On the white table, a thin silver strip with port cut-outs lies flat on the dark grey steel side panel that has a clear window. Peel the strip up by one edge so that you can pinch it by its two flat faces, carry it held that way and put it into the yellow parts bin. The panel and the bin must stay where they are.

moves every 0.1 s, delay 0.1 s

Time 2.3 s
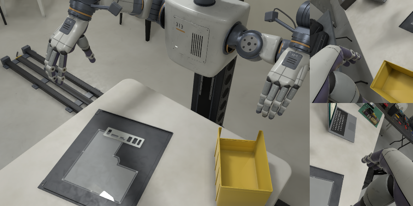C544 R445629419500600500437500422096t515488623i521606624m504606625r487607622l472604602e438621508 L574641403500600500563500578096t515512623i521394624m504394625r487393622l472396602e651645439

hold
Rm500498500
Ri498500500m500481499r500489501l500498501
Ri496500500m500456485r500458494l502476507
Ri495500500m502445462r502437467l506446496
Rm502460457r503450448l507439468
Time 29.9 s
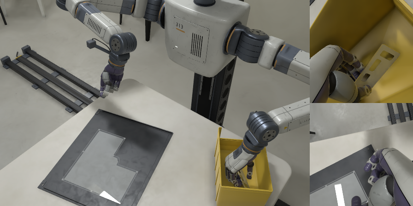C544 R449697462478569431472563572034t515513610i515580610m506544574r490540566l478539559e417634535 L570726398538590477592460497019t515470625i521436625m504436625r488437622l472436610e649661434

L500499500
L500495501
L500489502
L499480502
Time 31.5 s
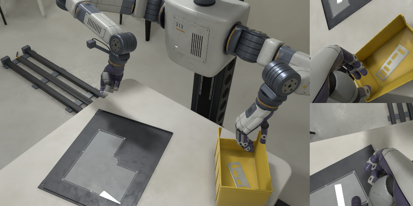C544 R449697462478569431472563572034t515513610i515580610m506544574r490540566l478539559e417634535 L571680398538590478592460496019t515470625i521436625m504436625r488435622l473434610e645656430

hold
hold
hold
hold
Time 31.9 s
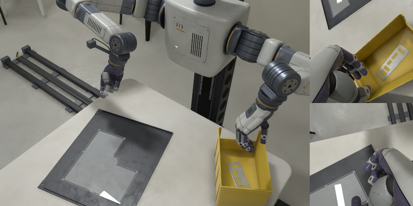C544 R449697462478569431472563572034t515513610i515580610m506544574r490540566l478539559e417634535 L571680398538590478592460496019t515470625i521436625m504436625r488435622l473434610e645656429

hold
hold
hold
hold
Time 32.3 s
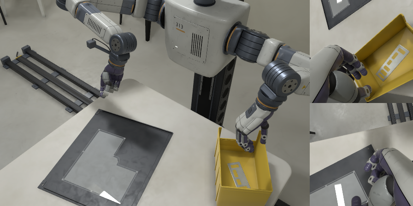C544 R449697462478569431472563572034t515513610i515580610m506544574r490540566l478539559e417634535 L571680398538590478592460496019t515470625i521436625m504436625r488435622l473434610e645656429

done
